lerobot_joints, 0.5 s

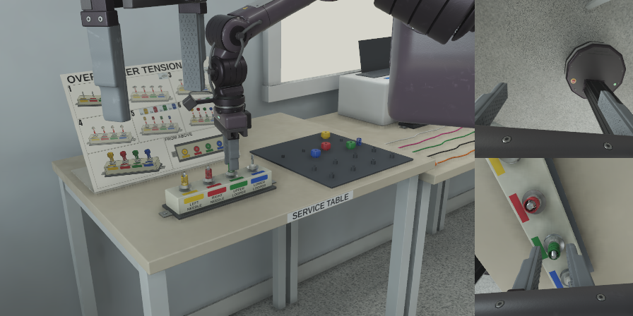R joints 94 32 -114 91 -68 3 107, 498 -156 931, 0 0 -100, 67 -74 0, 29. L joints 28 137 -11 131 -77 46 120, 286 394 1220, 0 0 -100, 0 -100 0, 110. Torso joints 809. Base. Camera 37 742 1308, 42 -84 -34, -90 -43 -3
{"right_j1.pos": 94.1, "right_j2.pos": 32.0, "right_j3.pos": -113.9, "right_j4.pos": 91.3, "right_j5.pos": -68.3, "right_j6.pos": 2.8, "right_j7.pos": 106.9, "right_grip.pos": 26, "left_j1.pos": 28.4, "left_j2.pos": 137.4, "left_j3.pos": -10.6, "left_j4.pos": 130.8, "left_j5.pos": -77.1, "left_j6.pos": 46.4, "left_j7.pos": 119.6, "left_grip.pos": 100, "t1.pos": 809.3, "forward.pos": 0.0, "left.pos": 0.0, "turn_left.pos": 0.0}

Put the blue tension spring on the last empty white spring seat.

{"right_j1.pos": 100.3, "right_j2.pos": 44.9, "right_j3.pos": -116.3, "right_j4.pos": 101.9, "right_j5.pos": -69.9, "right_j6.pos": 3.1, "right_j7.pos": 103.7, "right_grip.pos": 26, "left_j1.pos": 28.3, "left_j2.pos": 137.6, "left_j3.pos": -10.3, "left_j4.pos": 130.7, "left_j5.pos": -77.3, "left_j6.pos": 46.8, "left_j7.pos": 119.4, "left_grip.pos": 100, "t1.pos": 807.1, "forward.pos": 0.1, "left.pos": 0.0, "turn_left.pos": 0.0}
